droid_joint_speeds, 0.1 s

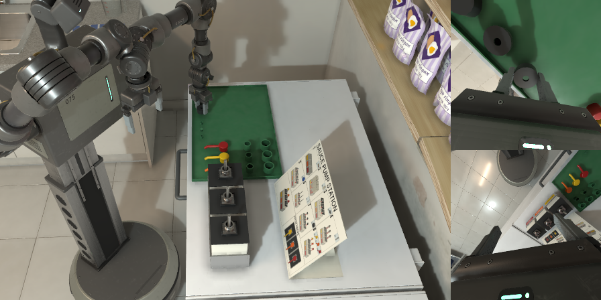R joints 136 -4 -88 112 -67 41 -145, 314 49 542, 0 0 -100, 0 100 0, 110. L joints 41 91 -129 103 -1 -13 -12, 74 606 39, 1 1 -100, 98 -19 1, 45. Torso joints 937. Base. Camera 1050 -587 1434, -39 55 -74, 82 58 0

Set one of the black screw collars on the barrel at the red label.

[-0.01, -0.01, -0.03, -0.05, 0.00, 0.01, -0.05, 0.00, 0.38, 0.27, 0.71, 0.52, -1.23, -0.23, 0.69, 0.65, -0.001, 0.000, 0.000, 0.00]
